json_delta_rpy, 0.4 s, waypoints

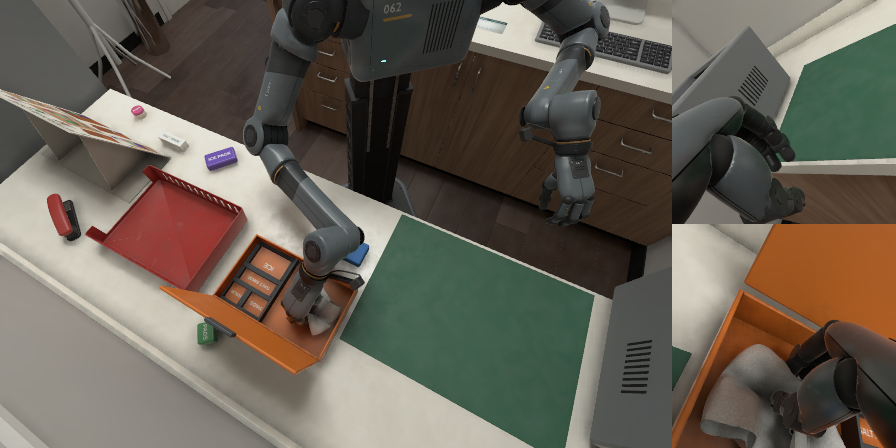R 567 -365 21, -1 4 -100, 55 -83 -4, 0, tips 19 45 120, 25 61 125, 6 62 125, -13 55 121. L 498 227 128, 18 -2 -98, -98 9 -18, 27, tips 17 -25 123, 25 -68 124, 6 -69 125, -15 -69 121. Base. Camera 747 -298 800, -45 5 -89, 22 97 -5

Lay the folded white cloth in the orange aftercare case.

{"right": {"position": {"x": -7.1, "y": 5.4, "z": 28.7}, "rotation": {"roll": 0.3, "pitch": 0.3, "yaw": 0.0}, "thumb": {"thumb_x": 3.0, "thumb_y": 23.2, "thumb_z": -12.3}, "index": {"index_x": -2.0, "index_y": -22.1, "index_z": -9.0}, "middle": {"middle_x": 0.0, "middle_y": -12.7, "middle_z": -5.1}, "ring": {"ring_x": 0.0, "ring_y": -1.1, "ring_z": 0.0}}, "left": {"position": {"x": 0.1, "y": 0.2, "z": -0.4}, "thumb": {"thumb_x": -0.1, "thumb_y": 0.2, "thumb_z": 0.0}, "index": {"index_x": 0.2, "index_y": 0.5, "index_z": 0.1}, "middle": {"middle_x": 0.0, "middle_y": 0.5, "middle_z": -0.2}, "ring": {"ring_x": -0.2, "ring_y": 0.7, "ring_z": 0.0}}}
